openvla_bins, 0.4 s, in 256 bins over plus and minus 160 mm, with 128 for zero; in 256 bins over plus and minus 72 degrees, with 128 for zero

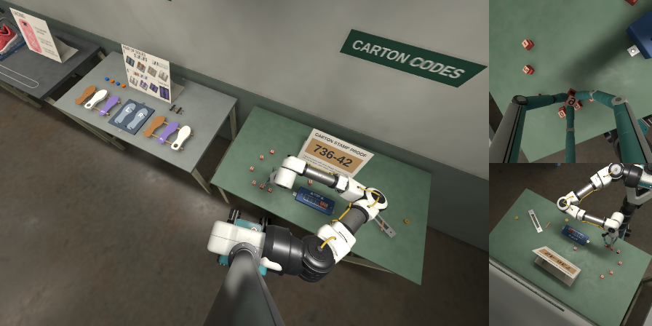R 160 94 1034, -3 9 100, -1 100 -9, 16, tips 0 -11 198, 14 8 199, -14 8 199. Base. Camera 1121, 0 -38 -93

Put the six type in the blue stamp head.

202 156 114 124 130 86 1 128 128 128 128 129 128 128 129 128 128 128 128
